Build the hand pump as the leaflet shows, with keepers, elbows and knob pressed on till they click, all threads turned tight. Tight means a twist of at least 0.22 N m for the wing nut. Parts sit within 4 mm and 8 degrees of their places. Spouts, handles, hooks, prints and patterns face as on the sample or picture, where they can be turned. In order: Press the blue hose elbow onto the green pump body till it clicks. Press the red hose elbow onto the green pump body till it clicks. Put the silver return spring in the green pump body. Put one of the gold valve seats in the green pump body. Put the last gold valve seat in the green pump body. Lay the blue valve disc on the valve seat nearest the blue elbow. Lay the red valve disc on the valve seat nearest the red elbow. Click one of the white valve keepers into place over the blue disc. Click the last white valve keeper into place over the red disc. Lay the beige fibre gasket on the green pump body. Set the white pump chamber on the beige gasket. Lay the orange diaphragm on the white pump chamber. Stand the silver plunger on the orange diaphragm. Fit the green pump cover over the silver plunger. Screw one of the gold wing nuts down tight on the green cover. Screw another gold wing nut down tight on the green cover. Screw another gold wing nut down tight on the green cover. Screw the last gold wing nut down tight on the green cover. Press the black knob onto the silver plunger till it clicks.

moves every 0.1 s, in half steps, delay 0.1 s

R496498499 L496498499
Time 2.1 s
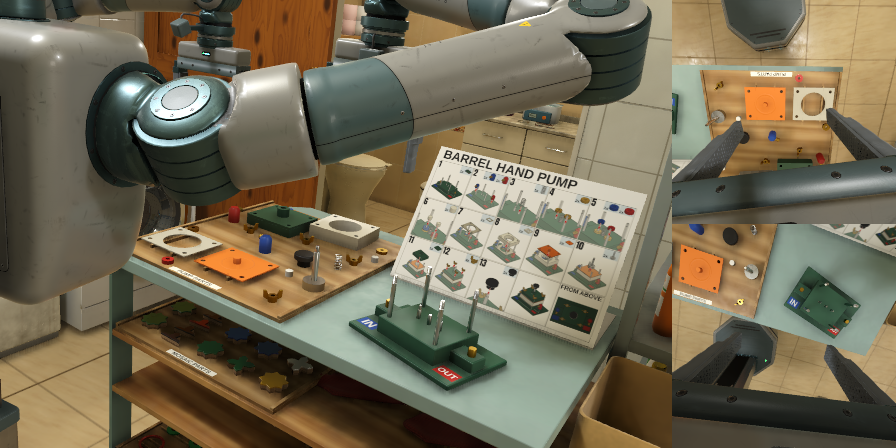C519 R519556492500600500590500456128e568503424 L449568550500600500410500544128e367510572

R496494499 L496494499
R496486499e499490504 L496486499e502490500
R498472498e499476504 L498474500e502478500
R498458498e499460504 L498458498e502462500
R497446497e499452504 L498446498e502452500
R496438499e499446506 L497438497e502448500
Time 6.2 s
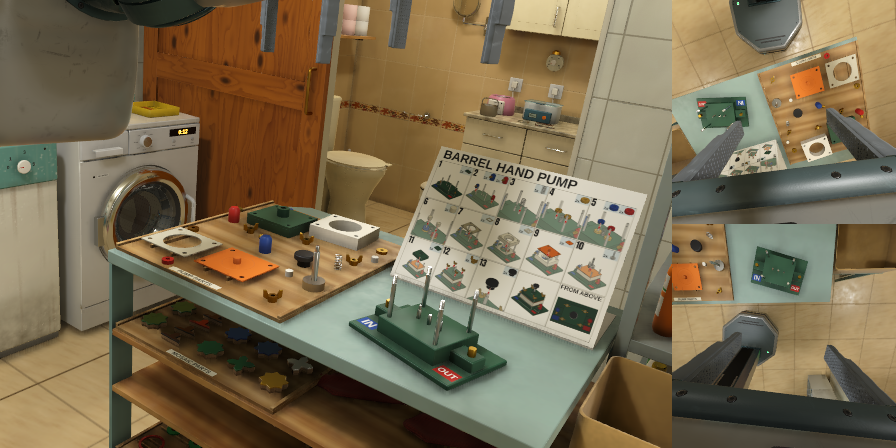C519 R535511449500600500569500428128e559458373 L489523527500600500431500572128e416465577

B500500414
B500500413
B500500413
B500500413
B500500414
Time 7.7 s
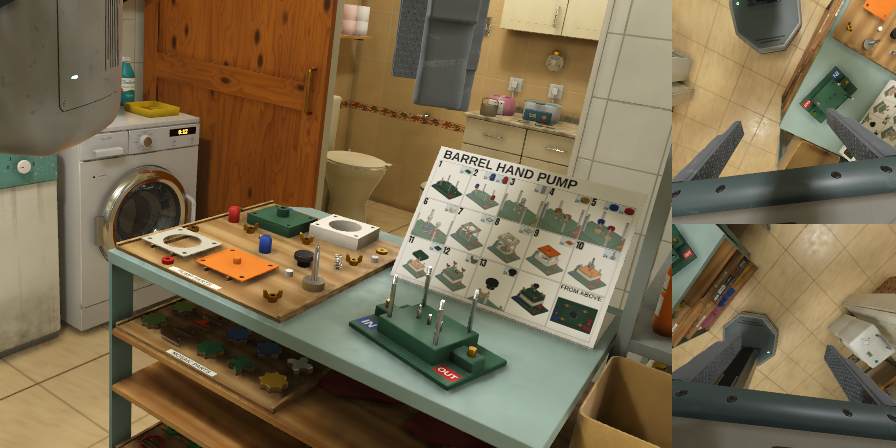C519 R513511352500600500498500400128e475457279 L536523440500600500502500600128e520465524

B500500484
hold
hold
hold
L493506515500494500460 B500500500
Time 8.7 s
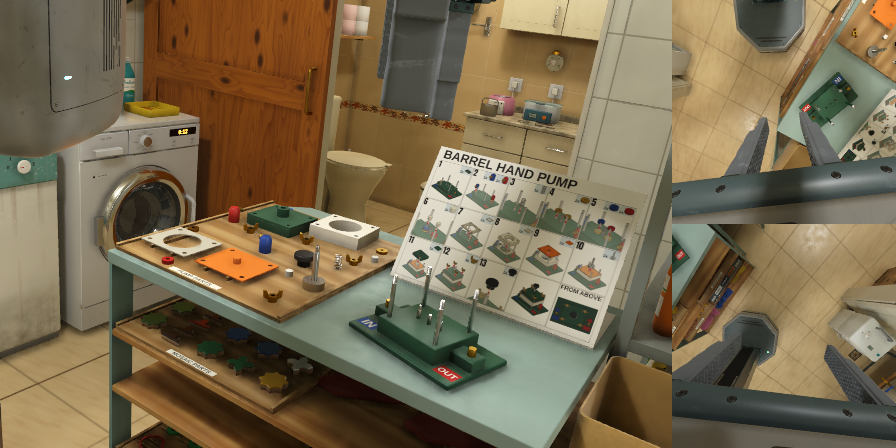C519 R510511347500600500494500400128e467458276 L532529443500600500491500600041e523468526

L449574618500448500500e444540610
L447574617500448500500
L447574617500448500500
L447574617500448502500
L447574617502448502500
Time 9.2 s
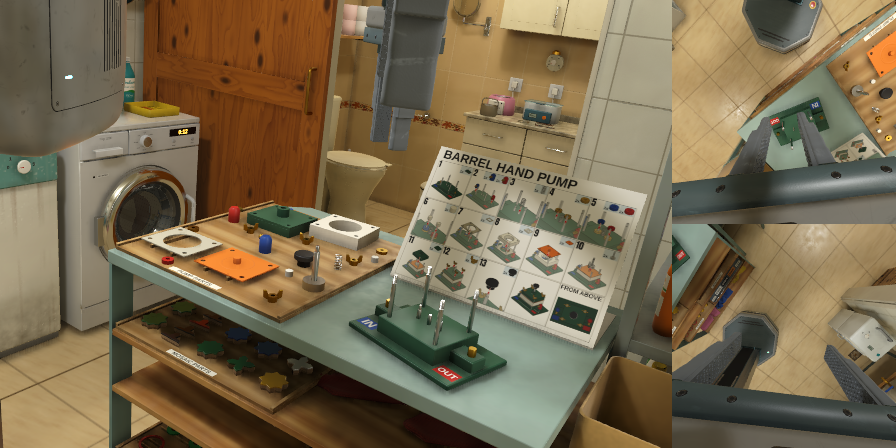C519 R510511348500600500494500400128e467458276 L522545468501600499455501589041e511477550

L447574617502448502500
L447574617502448500500e394546595
L447574617500448500500e381544592
L449574618500448500500e372538586
L447574617500448500500
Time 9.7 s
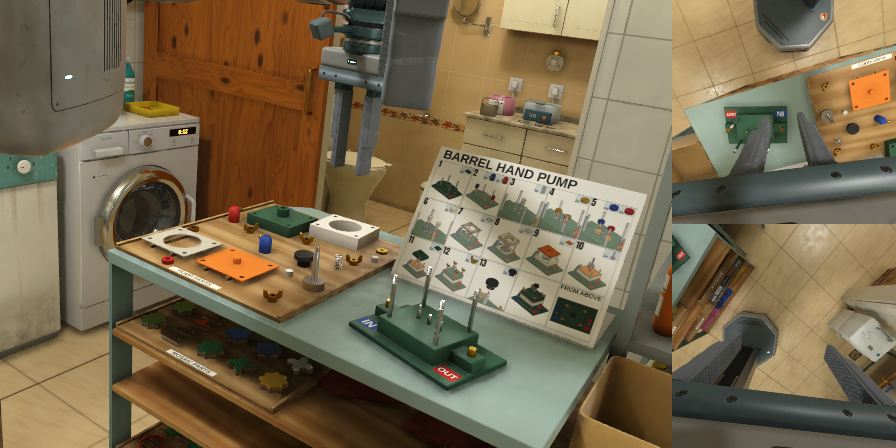C519 R510511348500600500494500400128e467458276 L512561493500600500425500566041e489488572

L447574617502448500500
L447574617502448500500
L447574617502448500500
L449574616500448500500
L449574616500450500500
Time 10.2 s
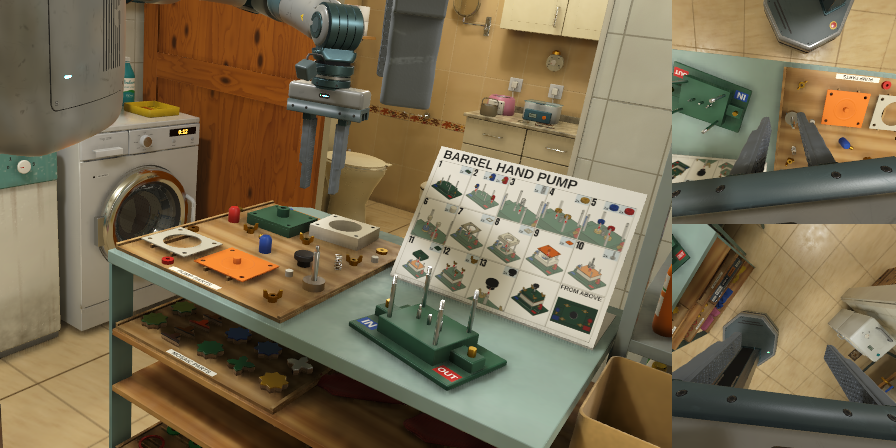C519 R510511348500600500494500400128e467458276 L501578518500600500405500532041e458495588

L449574616500448498500
L449574618502448498500
L447572617502448498500
Re502500500 L447572615502448500500e409492502
L447572615500448500500
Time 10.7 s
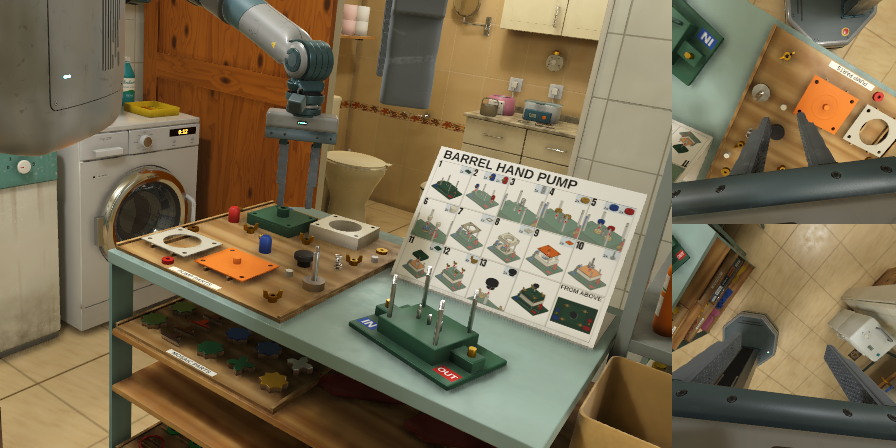C519 R510511348500600500494500400128e467458276 L490594543500600499400500494041e431494592

L449574616500448500500
L449574616500450500500
L451570606502454500500
L458564593502458500500
L471554563502470498500
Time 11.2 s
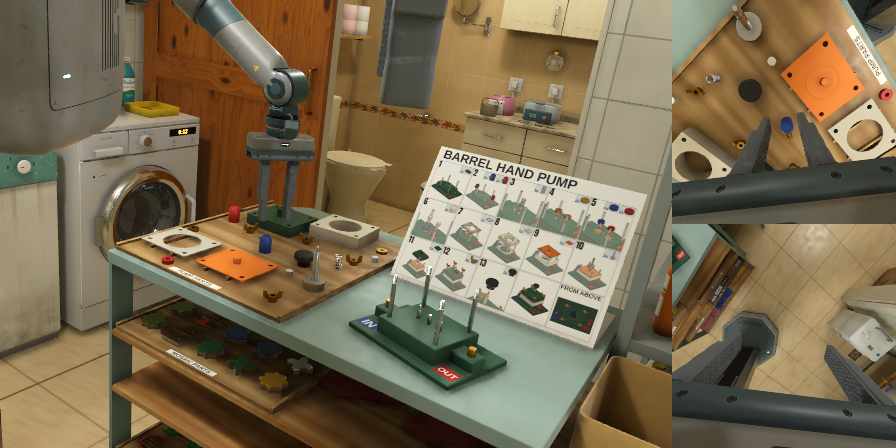C519 R510511348500600500494500400128e467458276 L480610568499600499409499458041e417492592

L483544537e510506502
L491528512502494498500e512508501
Le508506502
hold
L498498498500500500500
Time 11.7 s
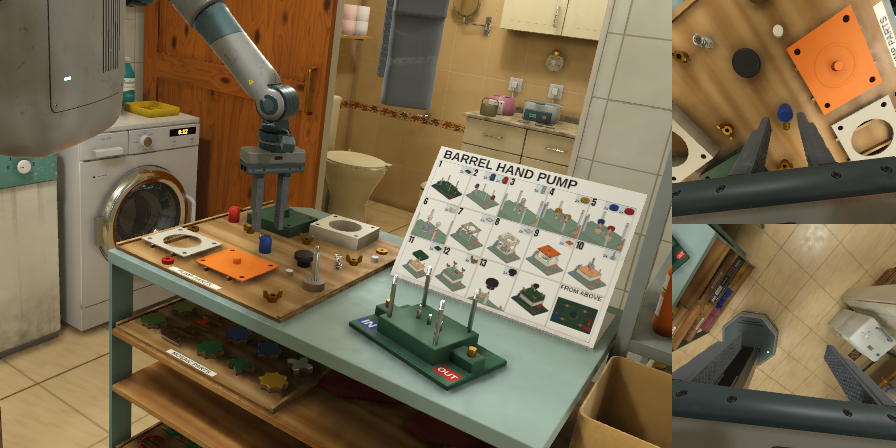C519 R510511348500600500494500400128e467458276 L478618574500600500414500449041e417493592

hold
hold
L499506496500502500500
L497516493500506500500
L495532493
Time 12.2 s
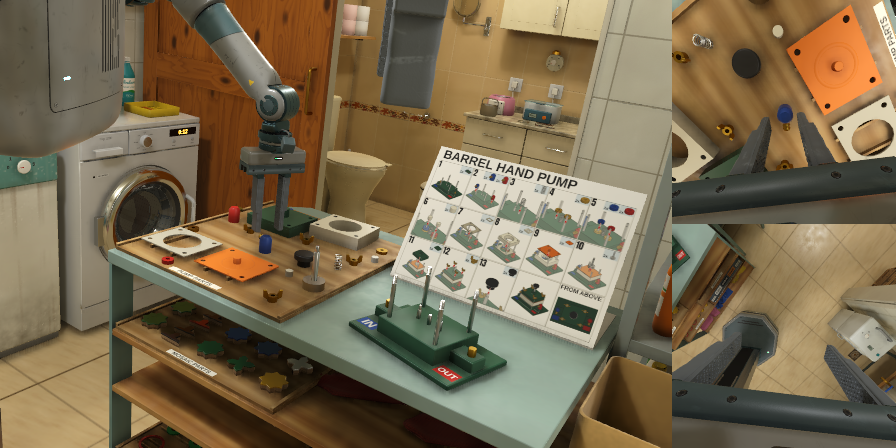C519 R510511348500600500494500400128e467458276 L478618574500600500414500449041e418493592

L497542495
L498540498
L498532500
L498518500
L498508500500500500460
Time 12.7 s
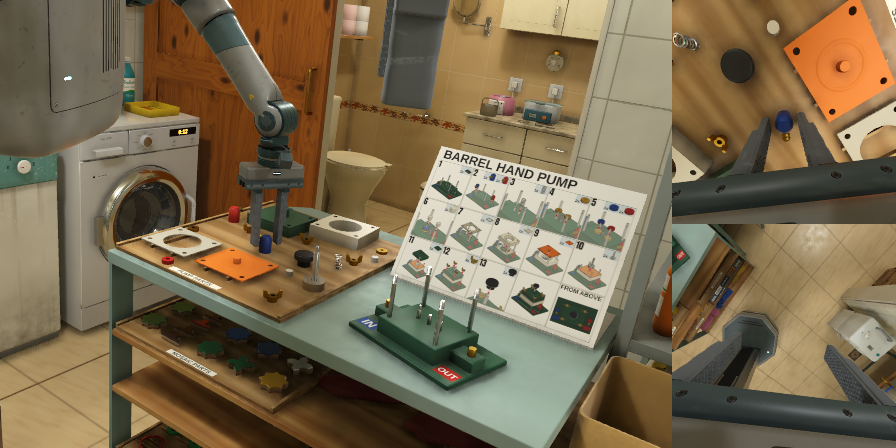C519 R510511348500600500494500400128e467458276 L478626574500600500413500451041e424495593

L498500498
hold
hold
L498494498
L498482498
L500464498
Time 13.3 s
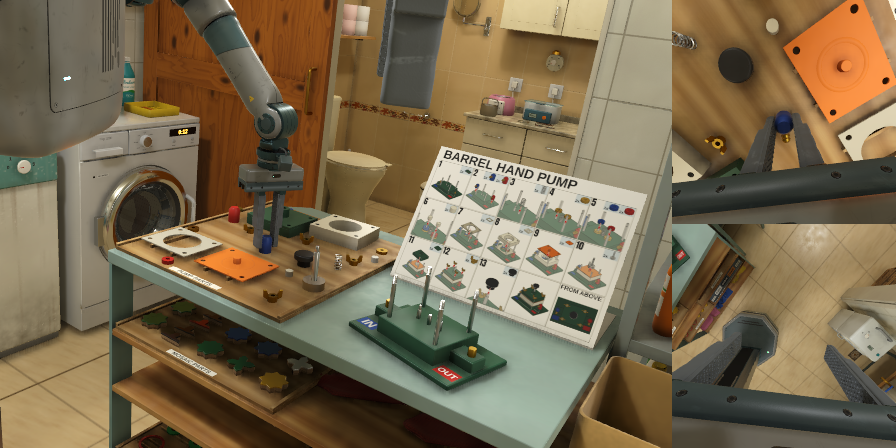C519 R510511348500600500494500400128e467458276 L478627574500600500413499451026e425495592

L506436493500494500500
L514412483500486500500
L531402462500472500500
L547408445500460500500
L568430427500446500500
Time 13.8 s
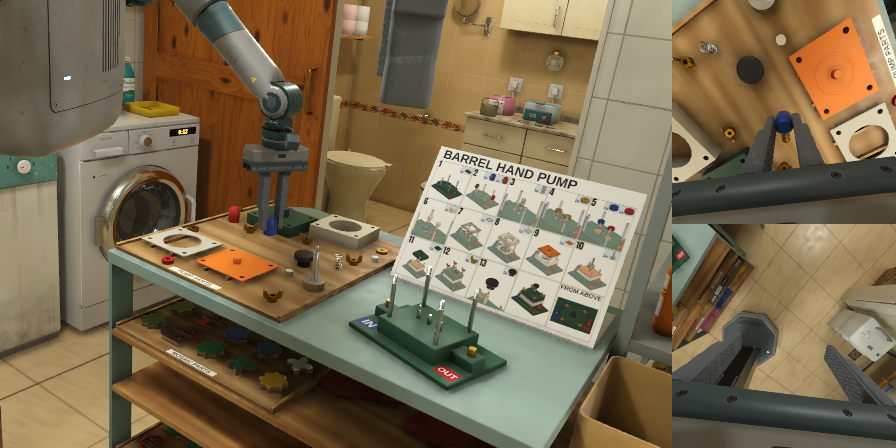C519 R510511348500600500494500400128e467458276 L480614571500600500416500445026e418492592

L578454419500438500500
L583472412500434500500
L584482410500432500500
L582484410500430500500
L582484410500430500500
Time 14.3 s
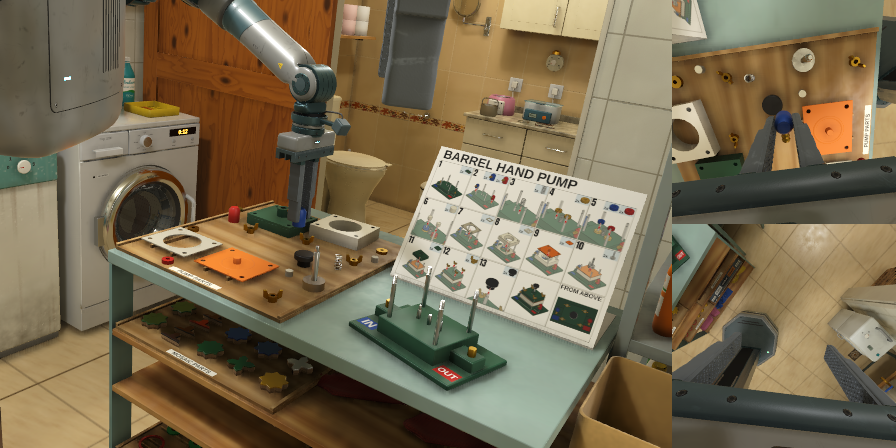C519 R510511348500600500494500400128e467458276 L496604555500600500448500415026e432495592

L582482410500430498500e619514482
L582484410500432498500e623508474
L583484412500432498500
L583484412498432500500
L584484410498430500500
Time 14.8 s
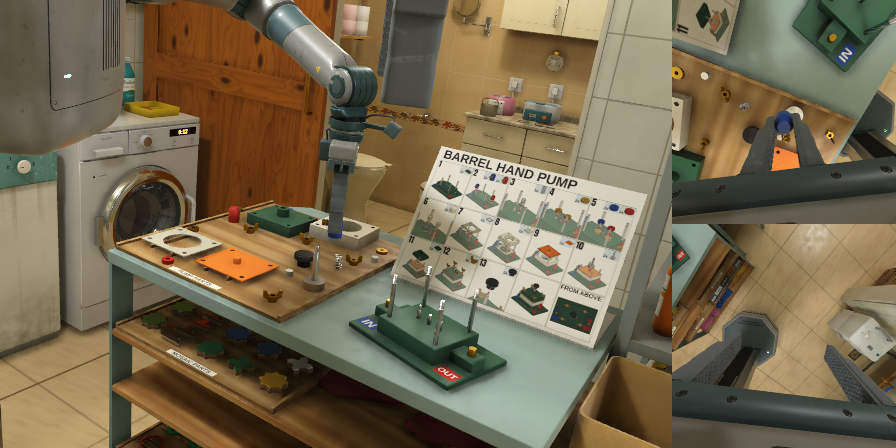C519 R510511348500600500494500400128e467457276 L514601536500600500496500400026e457498588

L581484412500430500500
L579494413500434498500
L574506418500438498500
L563530430500448498500e590522445
L549552446500458500500
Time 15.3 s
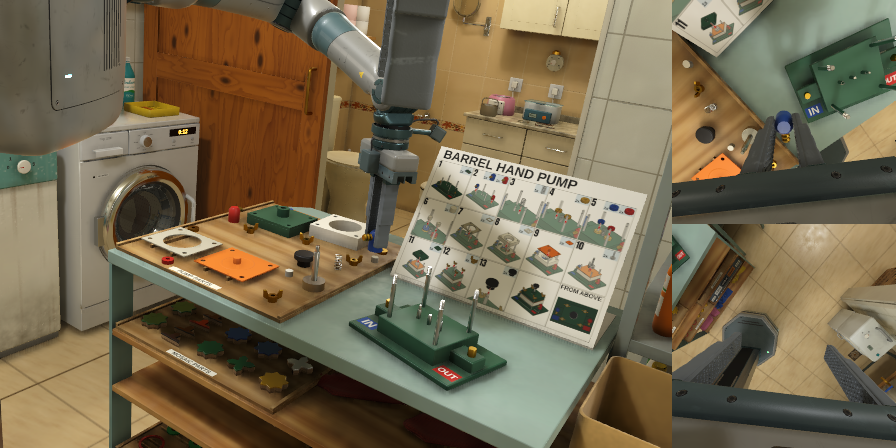C519 R510511348500600500494500400128e467457276 L532599517500600500544500410026e480502578

L533568464500472500500
L519574478498482498500
L507564489498490498500
L501550496
L498528500
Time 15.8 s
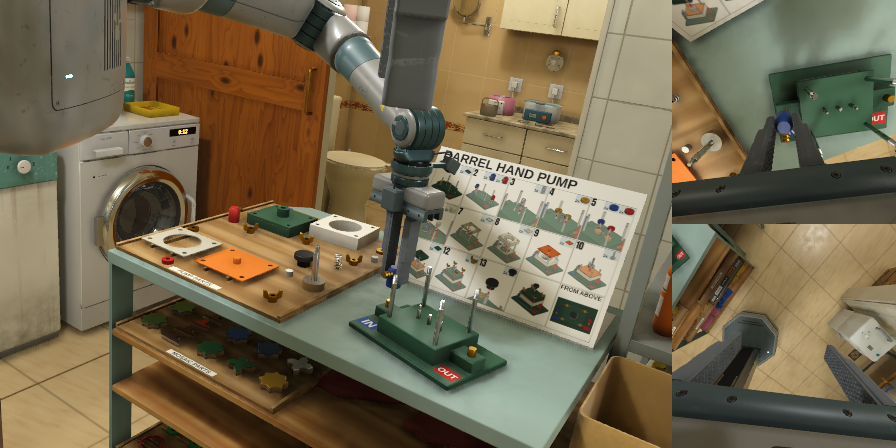C519 R510511348500600500494500400128e467457276 L539613509500600500562500422026e491509570

L498514500
hold
hold
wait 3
L496496499
L496494499
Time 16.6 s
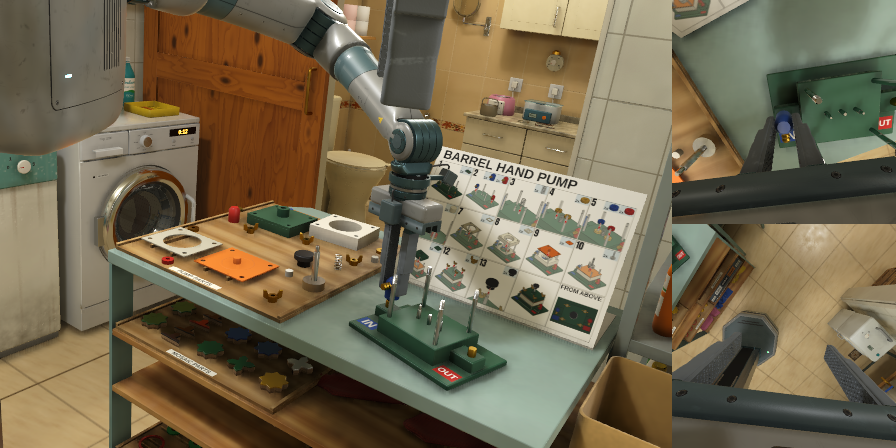C519 R510511348500600500494500400128e467457276 L539617509500600500563499422026e491511569

hold
hold
L498498500
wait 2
L497504497
L495510497502498500500
L495516497
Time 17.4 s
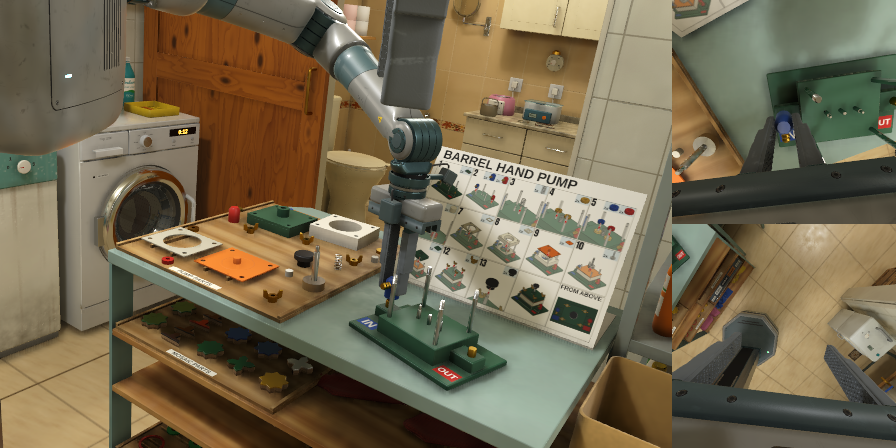C519 R510511348500600500494500400128e467457276 L539617509500600500563500422026e491511569

L496520499
L498524500
L498524500e510508490
L498524500
L498524500
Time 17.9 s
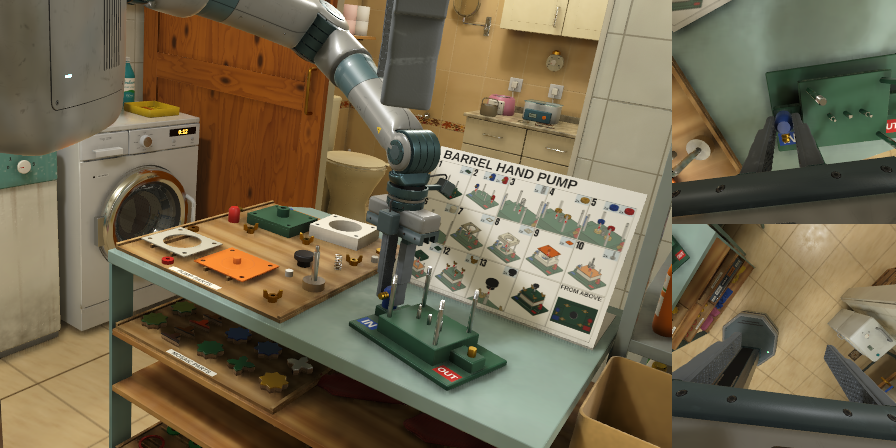C519 R510511348500600500494500400128e467457276 L539621508500600500564500423026e492513567

L498530502
L498538502
L498540502
L498538502
L498524502
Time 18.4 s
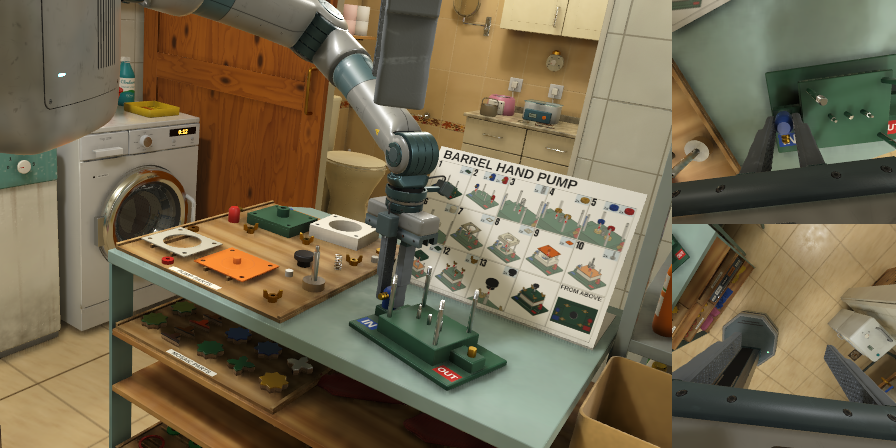C519 R509511347500600500494500400128e467457276 L539622508501600501564500423026e493513567

L498512502
L498502502
L498494502
L498492502
hold
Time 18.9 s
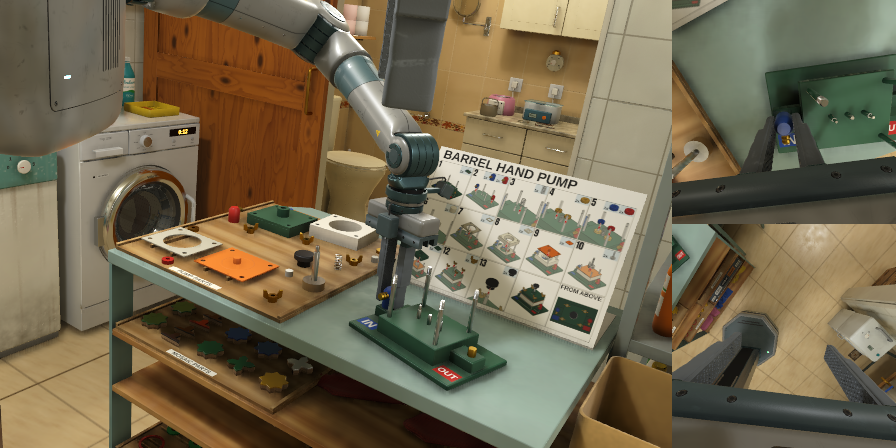C519 R510511348500600500494500400128e467458276 L539622508500600501564500423026e493514567

L498492500
hold
hold
L498498500
hold
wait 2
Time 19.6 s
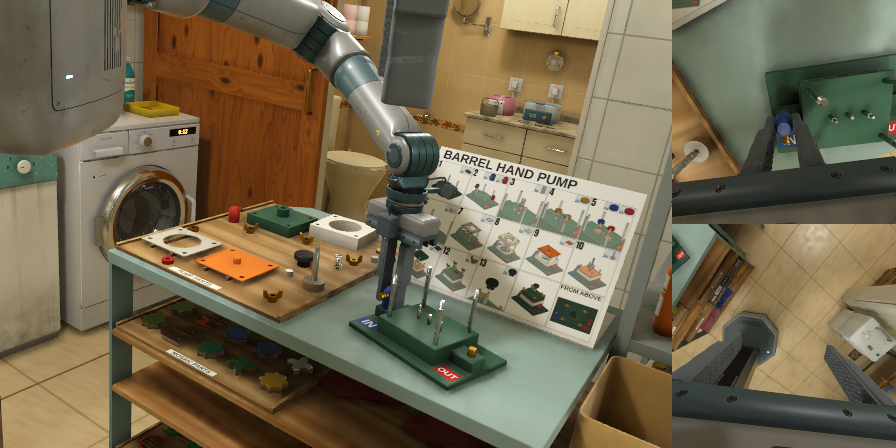C519 R510511348500600500494500400128e467457276 L539622508500600501564500423026e493514567

hold
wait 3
L498498500500500500511
hold
hold
L498486498
